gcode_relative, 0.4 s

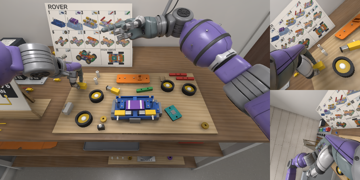R 543 59 1095, -72 67 20, 58 73 -35, 52, tips 15 1 124, 15 92 125, 7 44 75, -10 41 66. L 539 239 865, 0 8 -100, -100 8 1, 4, tips 15 -34 124, 16 -61 125, 7 -44 68, -10 -40 60. Base. Head 0 50. Camera 179 1 1255, 64 0 -77, 0 -100 0

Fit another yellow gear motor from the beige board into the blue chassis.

T1 G91 G1 X-0.2 Y2.1 Z-1.0 A0.0 B0.0 C0.0 S51.3
T2 G91 G1 X-4.9 Y-12.5 Z24.1 A6.7 B1.7 C-15.1 S0.0
T2 M100 (middle) 0.0 0.0 -1.9
T2 M100 (ring) 0.0 -1.0 -1.4
